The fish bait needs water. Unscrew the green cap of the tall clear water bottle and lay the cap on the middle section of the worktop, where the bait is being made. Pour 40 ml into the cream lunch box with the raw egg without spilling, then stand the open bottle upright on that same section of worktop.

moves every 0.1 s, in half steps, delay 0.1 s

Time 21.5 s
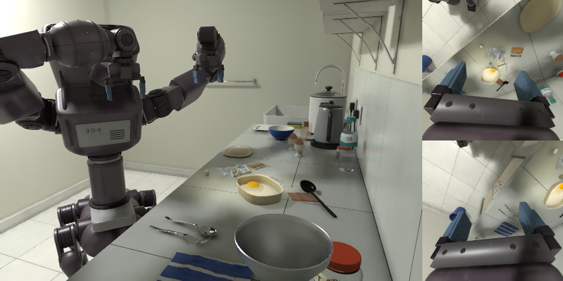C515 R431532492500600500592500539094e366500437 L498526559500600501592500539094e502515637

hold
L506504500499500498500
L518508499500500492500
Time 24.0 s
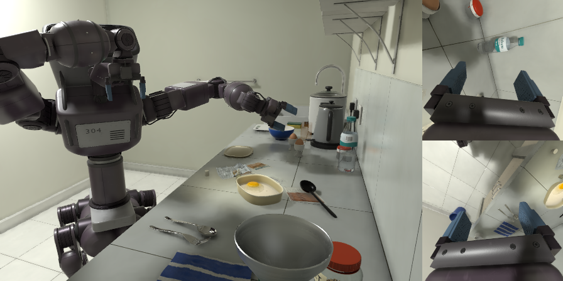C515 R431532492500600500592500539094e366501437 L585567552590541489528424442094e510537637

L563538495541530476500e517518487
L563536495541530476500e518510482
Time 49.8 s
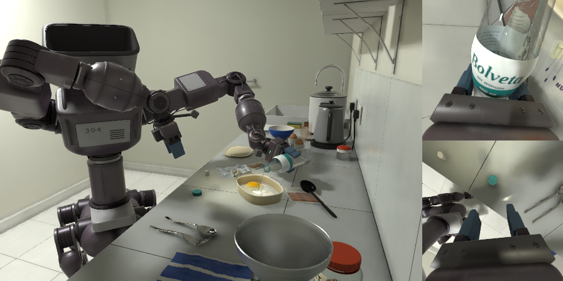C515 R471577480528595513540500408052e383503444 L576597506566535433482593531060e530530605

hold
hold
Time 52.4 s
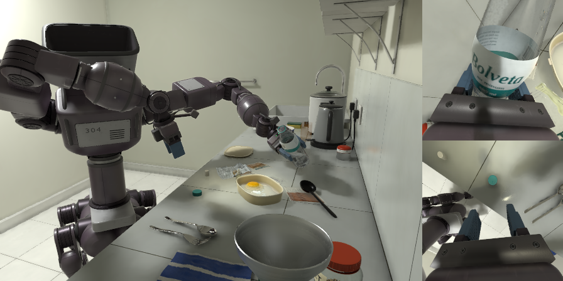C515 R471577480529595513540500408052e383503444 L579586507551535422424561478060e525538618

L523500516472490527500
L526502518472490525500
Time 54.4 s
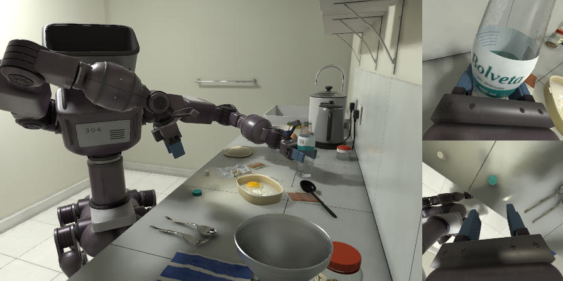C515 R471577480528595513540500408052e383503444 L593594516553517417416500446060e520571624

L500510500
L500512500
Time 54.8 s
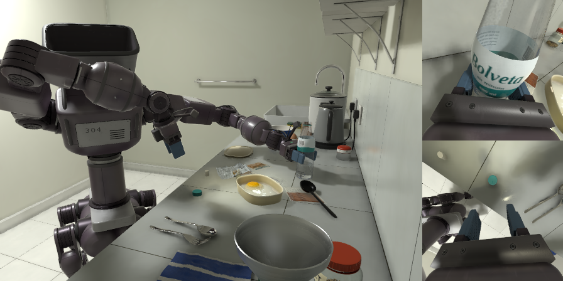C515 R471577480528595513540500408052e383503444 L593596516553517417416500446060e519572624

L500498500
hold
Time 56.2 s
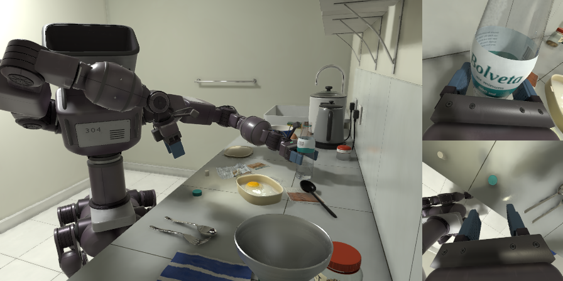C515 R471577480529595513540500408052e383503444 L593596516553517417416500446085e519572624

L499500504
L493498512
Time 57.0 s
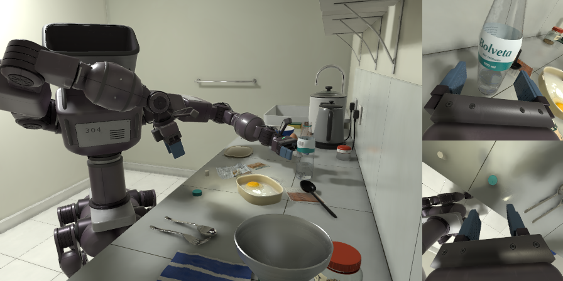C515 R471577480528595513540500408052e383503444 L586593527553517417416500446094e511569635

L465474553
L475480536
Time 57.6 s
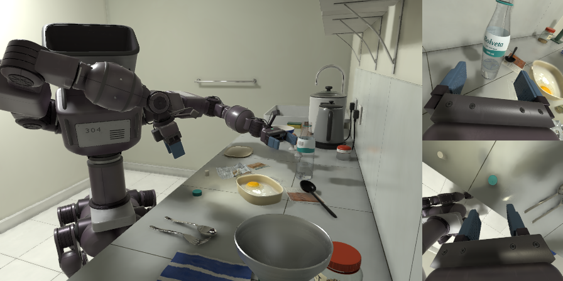C515 R471577480528595513540500408052e383503444 L578587540553517417416500446094e501562645

L500500500
hold
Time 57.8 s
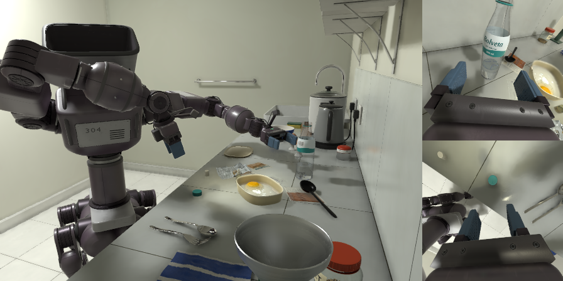C515 R471577481528595513540500408052e383503444 L578587540553517417416500446094e501562645

hold
hold
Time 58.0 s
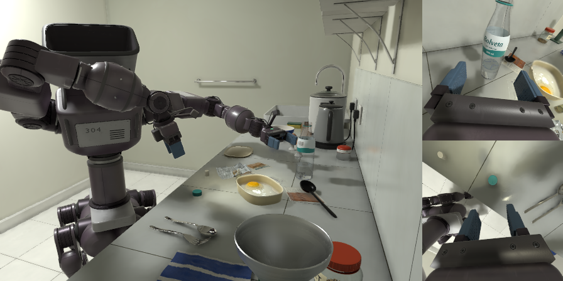C515 R471577481528595513540500408052e383503444 L578587540553517417416500446094e501562645

hold
hold
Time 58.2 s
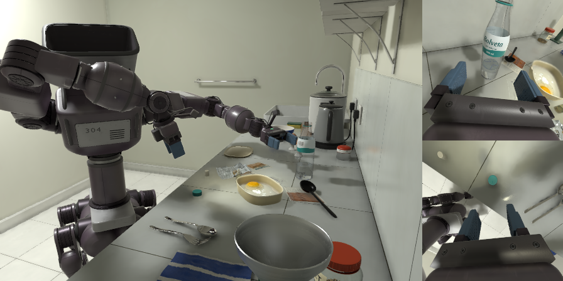C515 R471577480528595513540500408052e383503444 L578587540553517417416500446094e501562645

hold
hold
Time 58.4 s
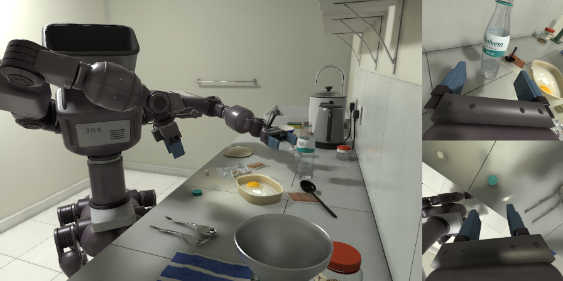C515 R471577480528595513540500408052e383503444 L578587540553517417416500446094e501562645

hold
hold
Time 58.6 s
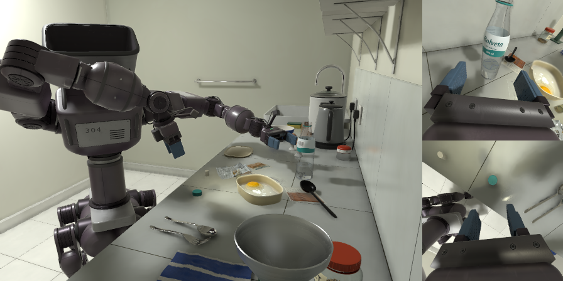C515 R471577480528595513540500408052e383503444 L578587540553517417416500446094e501562645

hold
hold
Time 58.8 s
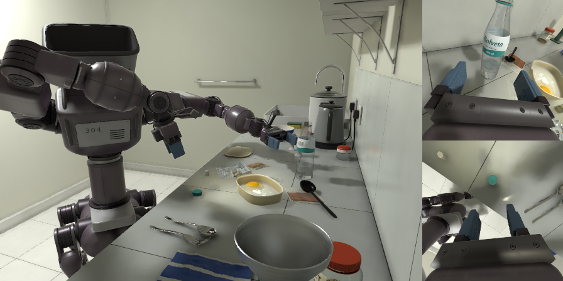C515 R471577480528595513540500408052e383503444 L578587540553517417416500446094e501562645

hold
hold
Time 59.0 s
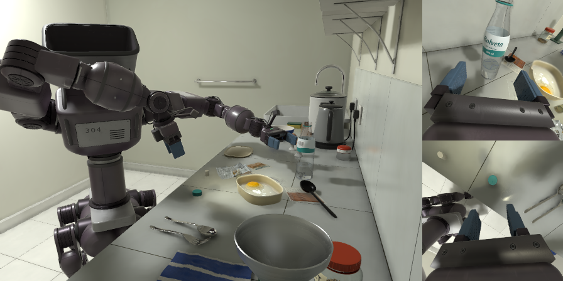C515 R471577480528595513540500408052e383503444 L578587540553517417416500446094e501562645

hold
hold
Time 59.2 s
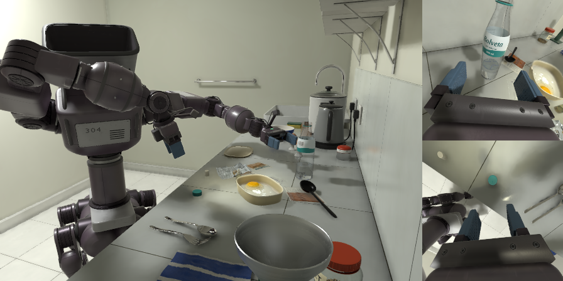C515 R471577480528595513540500408052e383503444 L578587540553517417416500446094e501562645

hold
hold
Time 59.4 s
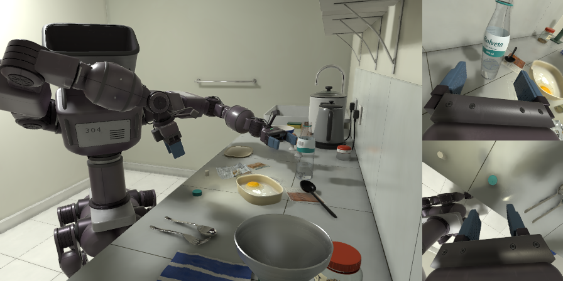C515 R471577480528595513540500408052e383503444 L578587540553517417416500446094e501562645

hold
hold
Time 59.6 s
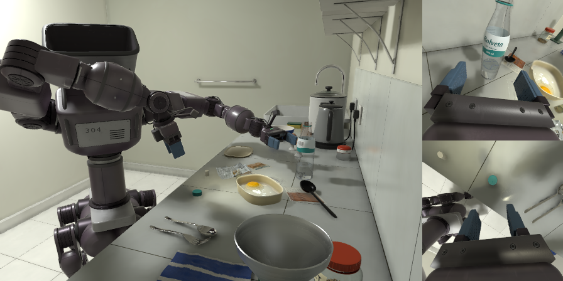C515 R471577480528595513540500408052e383503444 L578587540553517417416500446094e501562645

done
